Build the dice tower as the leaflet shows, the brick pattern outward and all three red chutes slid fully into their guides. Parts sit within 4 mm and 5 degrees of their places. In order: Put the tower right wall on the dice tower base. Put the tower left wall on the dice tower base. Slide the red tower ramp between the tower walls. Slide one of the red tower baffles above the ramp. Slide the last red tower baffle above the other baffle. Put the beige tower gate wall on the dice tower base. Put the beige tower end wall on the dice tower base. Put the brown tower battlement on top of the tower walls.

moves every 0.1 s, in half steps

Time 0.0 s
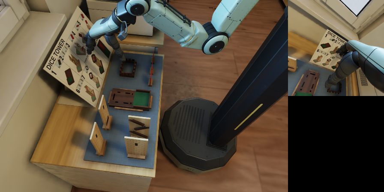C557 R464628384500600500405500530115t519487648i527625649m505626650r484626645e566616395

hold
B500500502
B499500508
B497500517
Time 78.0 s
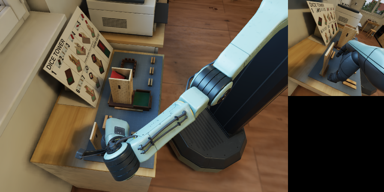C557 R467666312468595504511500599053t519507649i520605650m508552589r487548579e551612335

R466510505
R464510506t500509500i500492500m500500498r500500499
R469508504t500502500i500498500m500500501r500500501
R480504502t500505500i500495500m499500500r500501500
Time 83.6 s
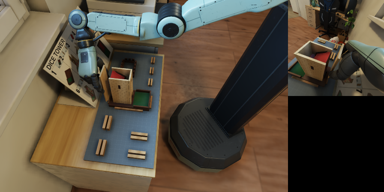C557 R459661374534594494485499401038t519517648i519595650m508554576r487552568e525600398

R529510513503494499500
R524510503
R512504500
hold
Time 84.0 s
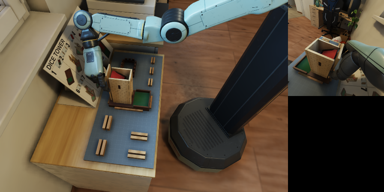C557 R464663376534594496488500401038t519517648i519595650m508554576r487552568e528606398

hold
hold
R501500498
hold
hold
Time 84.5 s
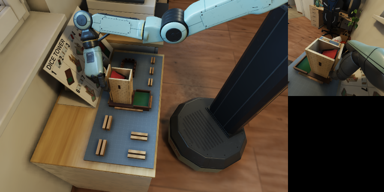C557 R464663376534594496488501401038t519517648i519595650m508554576r487552568e528606398

R500502500498498499500
hold
R502502501
R503504499
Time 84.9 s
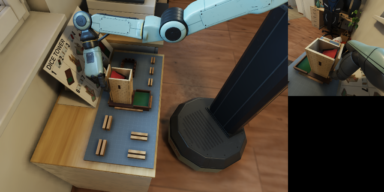C557 R464663376535594496489500401038t519517648i519595650m508554576r487552568e528605398

R503508499
R500510500
R500510500
R500510500501500503500
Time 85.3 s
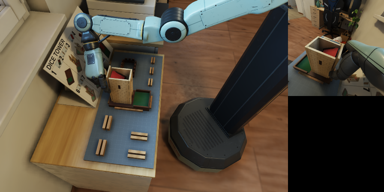C557 R464665376535594496489500401038t519517648i519595650m508554576r487552568e528605398

R503512499
R503510499
hold
hold
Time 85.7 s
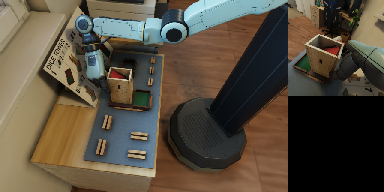C557 R465667376534594496489500401038t519517648i519594650m508554576r487552568e529606398

R500502500t502514499i502486499
Rt500505500i500495500
Rt499500500i500501500
Rt500499500
Rt500499500
Rt500499500i500501500
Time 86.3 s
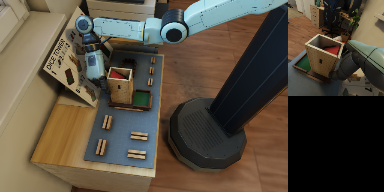C557 R465667376534594496489500401041t519515649i519597650m508554576r487552568e529606398

Rt500497500i500503500
Rt500493500i500507500m500499504r500499503
Rt500495500i500505500m500498508r500499506
Rm500498509r500499506
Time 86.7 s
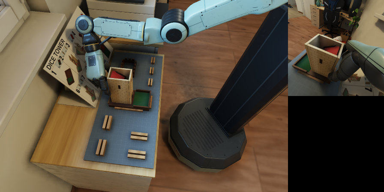C557 R465667376534594496489500401049t519510649i519602650m508552582r487551572e529606398

Rm500500507r500499506
Rm500501505r500498505
Rm500501504r500498505
hold
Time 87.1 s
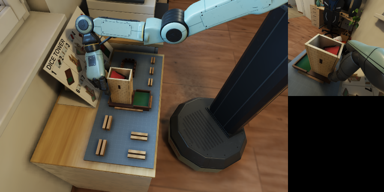C557 R465667376534594496489500401049t519509649i519602650m508552589r487548579e529606398

hold
R485494509502502501500
R471488520503506502500t500499500i500502500
R477488530506514506500t500496500i500504500
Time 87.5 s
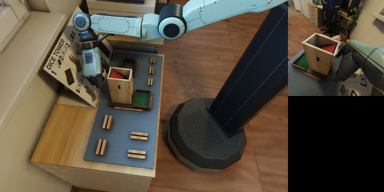C557 R461666379533595497485502401050t519509649i519604650m508553589r487548579e526602400

R492494535511520509500t500499500i500501500
R504498540514524511500t500497500i500503500
R508498540514526511500t500495500i500505500
R510500541514528511500
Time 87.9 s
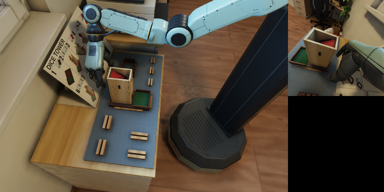C557 R461665388524597501466509406057t519504649i519609650m508553589r487548579e535614402

R510502544516530512500t500498500i500501500
R512502550519534514500t500497500i500502500
R513502555521536515500t500498500i500501500
R519504556524542517500t500495500i500505500
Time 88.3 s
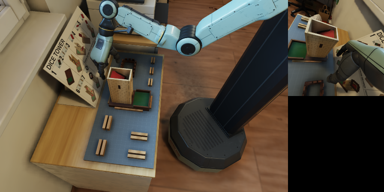C557 R463665400514598510441516421062t519501649i519611650m508553589r487548579e547626403

R523510554526546518500t500496500i500505500
R529520548529550522500
R533528542530556523500i500501500
R540536534533558523500
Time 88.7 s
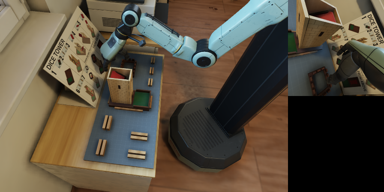C557 R469670411505596527412517456068t519497649i519615650m508553589r487548579e566639398

R543538529535556524500
R541540525533554523500
R537538523531552522500
R532532520526544518500
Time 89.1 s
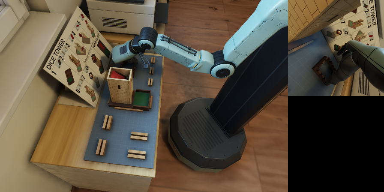C557 R478678418505589546400506498068t519497649i519615650m508553589r487548579e586647390

R525524513521532515500
R515516507514520508500
R506510501508508502500
R500504500504502500500
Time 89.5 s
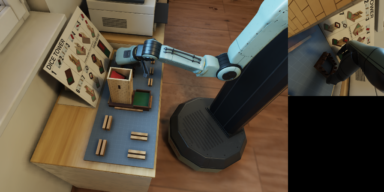C557 R481680420506585552401500511068t519497649i519615650m508553589r487548579e592648388

hold
hold
R502522508t500502500i500498500
R503546514
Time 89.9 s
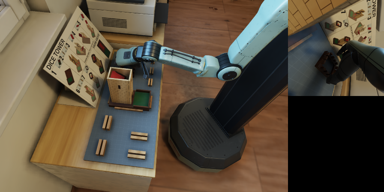C557 R481684421506585553401500512066t519498649i519614650m508553589r487548579e592648388

R502550515t500505501i500495501m500500499r500500499
R502540513t500501500i500499500m500500501r500500501
R502524508t500501500i500499500m500500501r500500501
R501510503t500507500i500494500m500500498r500500499
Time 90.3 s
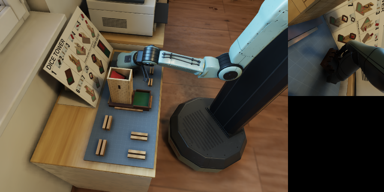C557 R481691424506585553401500512062t519501649i519611650m508553590r487548580e594648389

R500502500t501515501i501486501m500499496r500500496
Rt500499500i500501500m500500501r499500500
Rt500501500i500499500m500500501r500500501
Rt500507500i500492500m500500498r500501498
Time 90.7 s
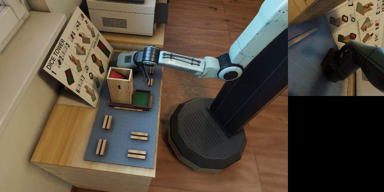C557 R481691424506585553401500511054t520506650i520606651m508552589r486548579e594648388

Rt500517499i501483499r500500496
Rm500500496
Rt501516499i502485499m500500496r500500497
Rt501518499i501483499m500500496r500500497
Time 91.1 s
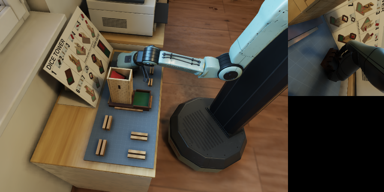C557 R481691424506585553401500511049t520510649i520602650m508552583r486549574e594648389

Ri501482499m500500496r500501497
Rm500500496r500501497
hold
Rm500500497r500501497
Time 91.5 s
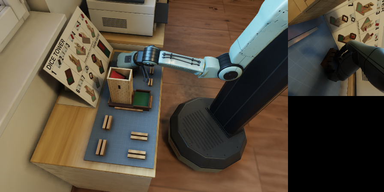C557 R481691424506585553401500511049t520510649i519602650m508552579r486550571e594648389

R500496500
R500474500m500501498r500501498
R499448497500498500500
R501428491500488500500
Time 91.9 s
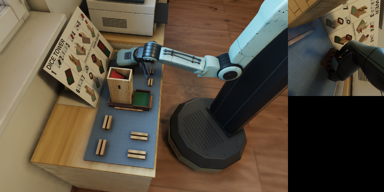C557 R481683423505585553400500509049t520510649i519602650m508553576r486551568e593648389

R504414486501474498500
R505402480501460498500m500501499r500501499
R504394474500450500500
R505390473498446499500
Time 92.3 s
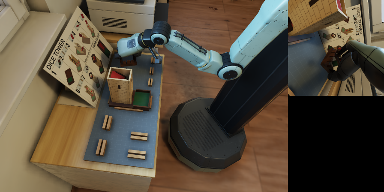C557 R481661418488584552403500477050t520510649i519602650m508554575r486552567e594648389

R503390472499446497500
R503402469501446498500
R501416463498448499500
R501438453498448499500
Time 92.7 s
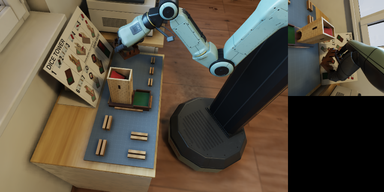C557 R481641410468584543420500441050t520510649i519602650m508554575r486552567e586647393

R498456442499446497500
R494476430499446497500
R491492419498444499500
R491502415498442499500
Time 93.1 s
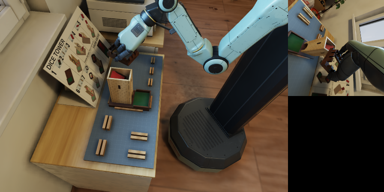C557 R480637393453584527451501413050t520510649i519602650m508554575r486552567e579645394

R491504415498444499500
R491506419498448499500
R493508432498456499500
R494512456498472499500
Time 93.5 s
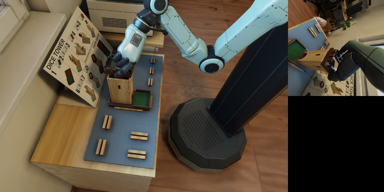C557 R478638377447584510484501401050t520510649i519602650m508554575r486552567e574643393

R498516477498484499500
R499512490t500518498i502482499
R500504496498498499500
hold
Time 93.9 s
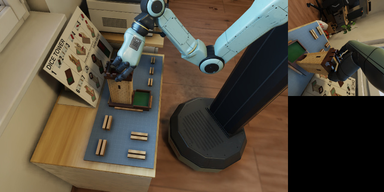C557 R478640375447585507489501401049t519510649i520602650m508554575r486552567e573642393

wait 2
R500502500
R499504502497500501500
R500506500
R500508500499502502500
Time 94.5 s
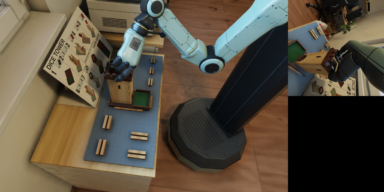C557 R477641375447585506489499401049t519510649i520602650m508554575r486552567e574643393

R500510500
R500512500
R500512500
R500510500
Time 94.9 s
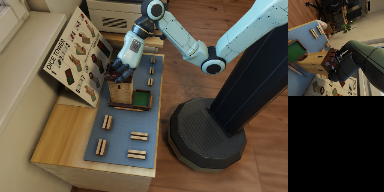C557 R477644375447584506488499401049t519510649i520602650m508554575r486552567e576643393

R502510501
R503508499
R501504498
hold
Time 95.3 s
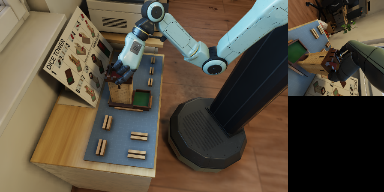C557 R478645375446584506488499401049t519510649i520602650m508554575r486552567e577644392

R500502500
hold
Rt501512500i500488500
Rt500503500i500497500
Rt500499500i500501500
hold
Rt501500500i501501500
Rt500499500
Rt500497500i500504500
Rt500492500i500507500m500499505r500498504
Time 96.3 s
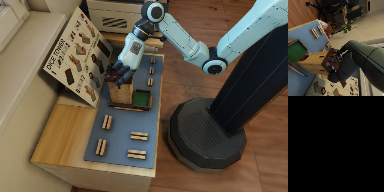C557 R478645375447584506488499401056t519506649i520607650m508554576r486552567e577644392

Rt501494500i500505500m500498509r500499506
Rt501497500m500499510r500499507
R502492501m500500507r500499507
R507472500501500503500t500501500m500500505r500499506
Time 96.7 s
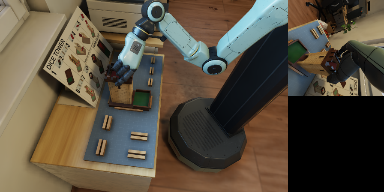C557 R478644375446584506488499401061t520501649i520610650m508553587r486549576e577644392

R518456497501500506500t500498500i500503500r500499504
R534456495501500510500t500497500m500500502r500499502
R551462494501500517500t500498500
R571472492503500525500t500496500i500504500
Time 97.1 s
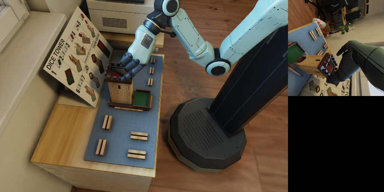C557 R486634374437578507488499401065t520499648i520613650m508553589r486548579e581645392

R579480490504500531500t500498500i500502500
R566486492504498528500t500495500i500504500
R545490495502498520500t500495500i500505499
R520496498502500508500
